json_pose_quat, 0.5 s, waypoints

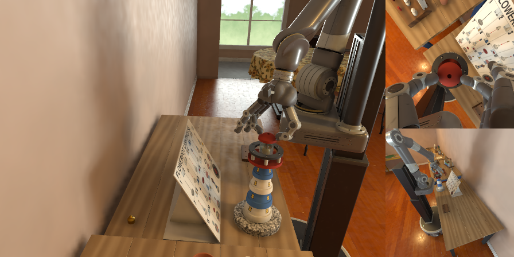R 194 308 346, 9 26 -96, 92 -40 -3, 46, tips 0 -36 159, 30 95 176, 0 33 161, -30 95 176. Base. Camera 158 1155 759, 29 -85 -43, -94 -33 1
{"arm": {"position": [0.194, 0.308, 0.346], "rotation": [0.087, -0.830, -0.540, -0.109], "gripper": 0.046, "thumb": [0.000, -0.036, 0.159], "index": [0.030, 0.095, 0.176], "middle": [0.000, 0.033, 0.161], "ring": [-0.030, 0.095, 0.176]}, "base": [0.000, 0.000, 0.000]}

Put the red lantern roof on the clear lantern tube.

{"arm": {"position": [0.194, 0.309, 0.329], "rotation": [0.086, -0.830, -0.540, -0.108], "gripper": 0.031, "thumb": [0.000, -0.032, 0.158], "middle": [0.000, 0.027, 0.160]}}
